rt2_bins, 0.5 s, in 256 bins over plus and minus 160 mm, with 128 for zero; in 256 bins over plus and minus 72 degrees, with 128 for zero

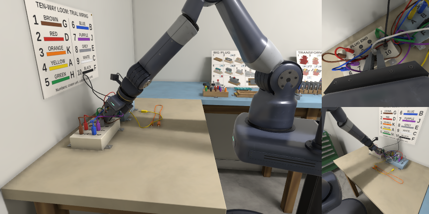R 633 172 66, 65 -2 -76, -3 -100 0, 11. Base. Camera 193 771 349, 33 -89 -32, -94 -35 -1

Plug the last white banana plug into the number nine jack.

0 128 128 131 128 128 128 200 128 128 128
